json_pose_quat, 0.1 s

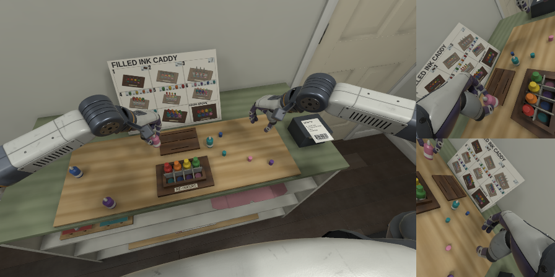R 503 -286 964, 0 0 -100, 91 42 0, 40, tips 15 19 125, 23 74 125, 6 74 125, -10 40 66, -22 39 59. L 533 76 954, 1 0 -100, -80 60 0, 12, tips 15 -27 124, 15 -64 126, 7 -44 63, -10 -41 57, -22 -41 51. Base. Camera 123 -16 1449, 59 -13 -80, -22 -98 0
{"right": {"position": [0.503, -0.286, 0.964], "rotation": [0.001, 0.539, 0.842, 0.001], "gripper": 0.040, "thumb": [0.015, 0.019, 0.125], "index": [0.023, 0.074, 0.125], "middle": [0.006, 0.074, 0.125], "ring": [-0.010, 0.040, 0.066], "little": [-0.022, 0.039, 0.059]}, "left": {"position": [0.533, 0.076, 0.954], "rotation": [0.003, -0.447, 0.894, 0.000], "gripper": 0.012, "thumb": [0.015, -0.027, 0.124], "index": [0.015, -0.064, 0.126], "middle": [0.007, -0.044, 0.063], "ring": [-0.010, -0.041, 0.057], "little": [-0.022, -0.041, 0.051]}, "base": [0.000, 0.000, 0.000]}

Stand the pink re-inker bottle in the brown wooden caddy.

{"right": {"little": [-0.022, 0.039, 0.058]}, "left": {"position": [0.495, 0.032, 0.955], "rotation": [0.003, -0.408, 0.913, 0.000], "gripper": 0.000, "thumb": [0.016, -0.041, 0.121], "index": [0.017, -0.050, 0.121], "middle": [0.007, -0.045, 0.063], "ring": [-0.011, -0.042, 0.056], "little": [-0.021, -0.041, 0.051]}}
